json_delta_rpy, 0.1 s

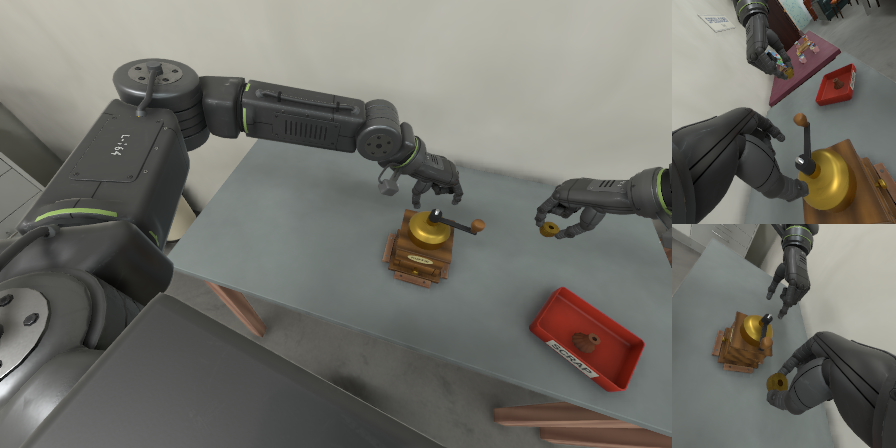R 517 -178 243, 0 0 -100, 39 92 0, 11, tips 13 22 104, 13 53 105, 6 38 53, -9 36 47, -18 35 43. L 517 6 213, 10 -18 -98, -39 90 -20, 38, tips 12 -5 105, 12 -75 106, 5 -36 62, -8 -34 54, -18 -33 50. Base. Camera 120 30 625, 53 25 -81, 43 -90 0

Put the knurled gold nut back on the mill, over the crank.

{"right": {"position": {"x": 0.8, "y": 22.1, "z": 0.0}, "rotation": {"roll": 0.0, "pitch": 0.1, "yaw": 1.7}, "grip": 0.00}, "left": {"position": {"x": -0.6, "y": 8.9, "z": -0.7}, "rotation": {"roll": -1.8, "pitch": 1.8, "yaw": 3.3}, "grip": 0.65}}
